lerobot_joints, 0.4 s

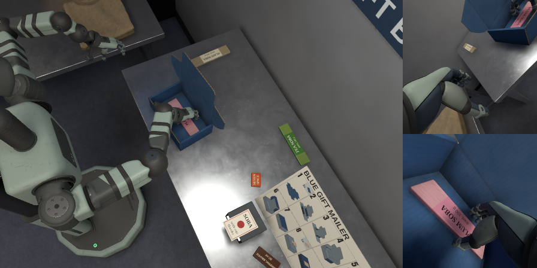R joints 84 -1 75 65 53 30 -36, 580 54 822, 0 -1 -100, 99 14 0, 63, tips 13 3 104, 18 78 105, 3 80 105, -11 75 102. L joints 111 98 80 128 68 14 -64, 398 399 959, 0 1 -100, -100 1 0, 70, tips 13 2 104, 18 -81 106, 3 -80 106, -10 -81 102. Torso joints 733. Base. Camera 338 -501 2097, 20 33 -92, 90 -43 4
{"right_j1.pos": 84.4, "right_j2.pos": -1.0, "right_j3.pos": 74.7, "right_j4.pos": 65.4, "right_j5.pos": 53.3, "right_j6.pos": 30.3, "right_j7.pos": -36.1, "right_grip.pos": 78, "right_thumb_x.pos": 12.6, "right_thumb_y.pos": 3.4, "right_thumb_z.pos": 104.4, "right_index_x.pos": 17.6, "right_index_y.pos": 78.2, "right_index_z.pos": 105.5, "right_middle_x.pos": 3.1, "right_middle_y.pos": 80.0, "right_middle_z.pos": 105.1, "right_ring_x.pos": -11.0, "right_ring_y.pos": 74.9, "right_ring_z.pos": 102.2, "left_j1.pos": 110.7, "left_j2.pos": 97.8, "left_j3.pos": 80.2, "left_j4.pos": 127.6, "left_j5.pos": 67.8, "left_j6.pos": 13.9, "left_j7.pos": -64.2, "left_grip.pos": 87, "left_thumb_x.pos": 12.6, "left_thumb_y.pos": 2.2, "left_thumb_z.pos": 104.4, "left_index_x.pos": 17.6, "left_index_y.pos": -80.7, "left_index_z.pos": 105.5, "left_middle_x.pos": 3.2, "left_middle_y.pos": -80.2, "left_middle_z.pos": 105.6, "left_ring_x.pos": -10.3, "left_ring_y.pos": -81.1, "left_ring_z.pos": 102.0, "t1.pos": 733.1, "forward.pos": 0.0, "left.pos": 0.0, "turn_left.pos": 0.0}

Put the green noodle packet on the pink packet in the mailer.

{"right_j1.pos": 92.8, "right_j2.pos": 3.0, "right_j3.pos": 80.6, "right_j4.pos": 74.4, "right_j5.pos": 64.3, "right_j6.pos": 27.6, "right_j7.pos": -30.6, "right_grip.pos": 74, "right_thumb_x.pos": 12.8, "right_thumb_y.pos": 3.5, "right_thumb_z.pos": 104.4, "right_index_x.pos": 17.6, "right_index_y.pos": 75.7, "right_index_z.pos": 105.5, "right_middle_x.pos": 3.1, "right_middle_y.pos": 75.3, "right_middle_z.pos": 105.0, "right_ring_x.pos": -11.0, "right_ring_y.pos": 75.7, "right_ring_z.pos": 102.2, "left_j1.pos": 110.8, "left_j2.pos": 97.8, "left_j3.pos": 80.3, "left_j4.pos": 127.7, "left_j5.pos": 67.9, "left_j6.pos": 13.9, "left_j7.pos": -64.1, "left_grip.pos": 87, "left_thumb_x.pos": 12.4, "left_thumb_y.pos": 1.7, "left_thumb_z.pos": 104.4, "left_index_x.pos": 17.6, "left_index_y.pos": -80.9, "left_index_z.pos": 105.5, "left_middle_x.pos": 3.2, "left_middle_y.pos": -80.4, "left_middle_z.pos": 105.5, "left_ring_x.pos": -10.2, "left_ring_y.pos": -80.8, "left_ring_z.pos": 102.0, "t1.pos": 733.2, "forward.pos": 0.0, "left.pos": 0.0, "turn_left.pos": 0.0}
